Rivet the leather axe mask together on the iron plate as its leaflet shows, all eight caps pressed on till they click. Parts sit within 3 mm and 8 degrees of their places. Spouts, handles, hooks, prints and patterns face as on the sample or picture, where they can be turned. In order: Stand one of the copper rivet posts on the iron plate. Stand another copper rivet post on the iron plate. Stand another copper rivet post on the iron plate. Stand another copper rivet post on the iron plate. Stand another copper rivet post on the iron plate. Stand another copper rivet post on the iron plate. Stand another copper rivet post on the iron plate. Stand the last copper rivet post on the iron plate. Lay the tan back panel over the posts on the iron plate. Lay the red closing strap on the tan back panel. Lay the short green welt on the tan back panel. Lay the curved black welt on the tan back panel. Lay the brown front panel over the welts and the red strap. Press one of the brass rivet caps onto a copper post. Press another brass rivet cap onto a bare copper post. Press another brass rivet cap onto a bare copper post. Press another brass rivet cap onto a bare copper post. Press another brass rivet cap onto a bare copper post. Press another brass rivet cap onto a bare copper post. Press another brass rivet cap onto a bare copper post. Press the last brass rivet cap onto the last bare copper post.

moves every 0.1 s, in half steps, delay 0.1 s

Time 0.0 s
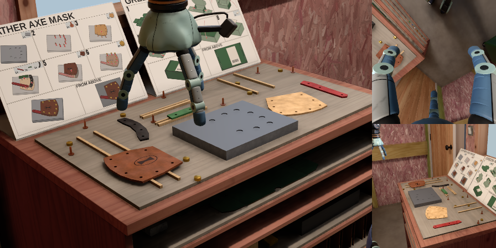C524 R490593480500600500449500414142t500418647i571541647m429541647e566489468

hold
B501498498
B503494494
B507489488
B510483482
B513478477
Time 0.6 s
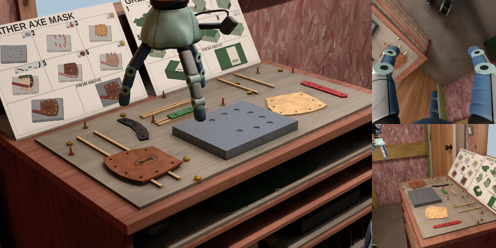C524 R491593486500600500447500415142t500418647i571541647m429541647e566489471

B515473472
B517469468
B518466465
B519465464
B520464463
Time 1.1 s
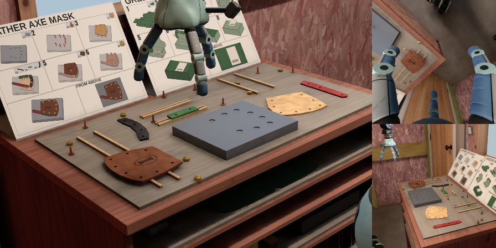C524 R495593516500600500437500422142t500418647i571541647m429541647e568489490

B520464462
B520464463
B519466465
B517470468
B514474472
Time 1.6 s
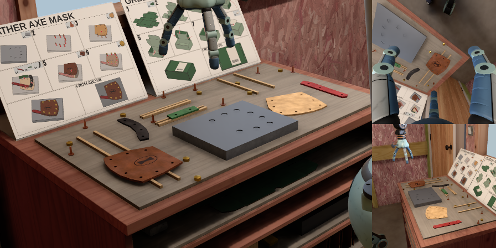C524 R505593550500600500427500432142t500418647i571541647m429541647e573489515

B512478477
B510483482
B507488487
B504494493
B505498498
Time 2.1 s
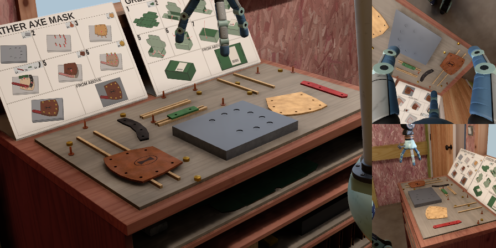C524 R512593566500600500422500437142t500418647i571541647m429541647e578489528

B515500500
B528500500
B532500500
B525500500
hold
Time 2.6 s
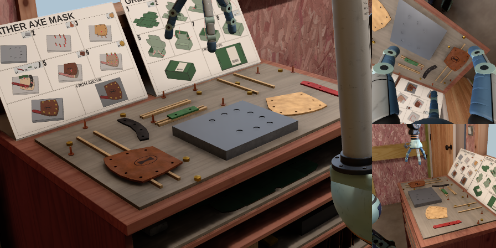C524 R504593576500600500422500437142t500418647i571541647m429541647e572489536

hold
hold
hold
hold
hold
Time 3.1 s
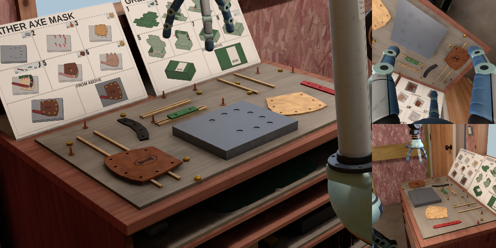C524 R504593576500600500422500437142t500418647i571541647m429541647e571489538

hold
hold
hold
R501506508t500503500i497498500m503498500
R505514517t500512500i490494500m510494500
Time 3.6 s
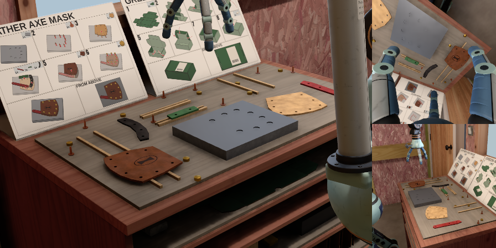C524 R504593576500600500422500437142t500418647i571541647m429541647e571489538

R508526529i490494500m510494500
R509536542t500510499i491495499m509495499
R510540550t500507499i491495499m509495499
R511542552500502500500t500506500i490495500m510495500
R513544551t500505500i489494500m511494500
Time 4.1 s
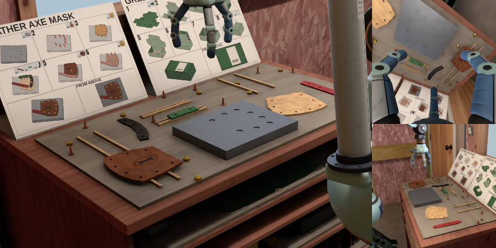C524 R507601586500600500422500437114t500434646i556532646m444532646e566491543

R513544551t500506500i489494500m511494500
R511544552t500507500i490494500m510494500
R511544552503502501500t500508500i490494500m510494500
R513544551t500509500i490494500m510494500
R513544551t500509500i490494500m510494500
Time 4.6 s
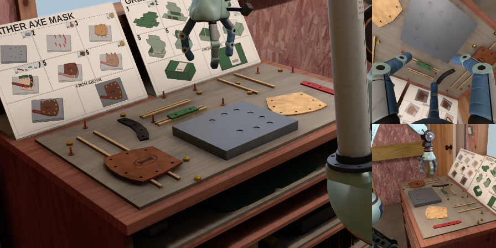C524 R510614600500600500421500439084t500444646i541524647m459524647e560497552

R511544552t500509500i490494500m510494500
R513546551t500511500i490494500m510494500
R513544551t500512500i490494500m510494500
R513544551500502500500t500512500i490494500m510494500
R511544552t500512500i490494500m510494500
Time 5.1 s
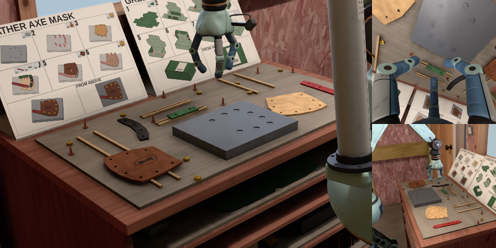C524 R513626614500600500421500439051t500460647i526515647m474515647e555504564

R510546550t500512500i490494500m510494500
R512546549t500512500i495497500m505497500
R513546551t500512500i496497500m504497500
R512546549502502499500t500504499i494497498m506497498
R510546546t500516492i476486486m524487486
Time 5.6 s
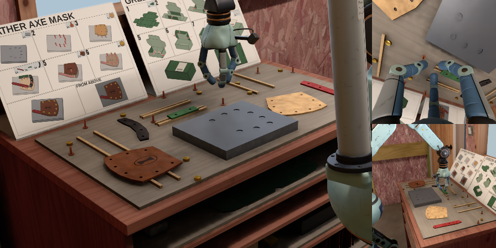C524 R516638628500600499420500439023t500478647i516509647m484509647e551514576

R508538536t500505498i494497497m507497497
R506528524t500518492i481489487m519489487
R502516510t500495505i509507505m491507505
Rt500502500i495499498m505499498
Rt500494504i509507505m491507505
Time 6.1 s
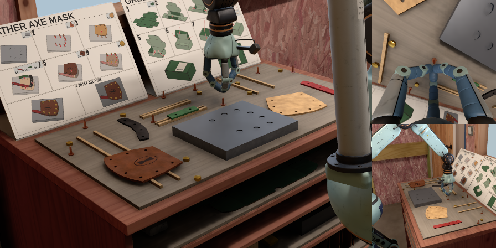C524 R518646635500600500420500440003t500488644i508503643m493503643e550522583

Rt500496502i507505503m493504503
R500502500
R500512500
R501524497
R501526497
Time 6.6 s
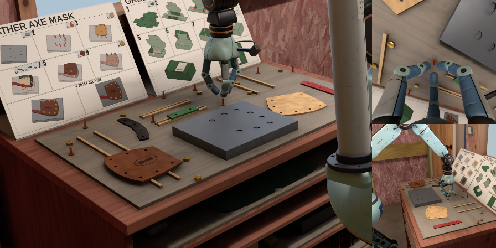C524 R518648635500600500420500440018t500483646i515508646m486508646e549523583

R499524498
R500518500
R500514500
hold
hold
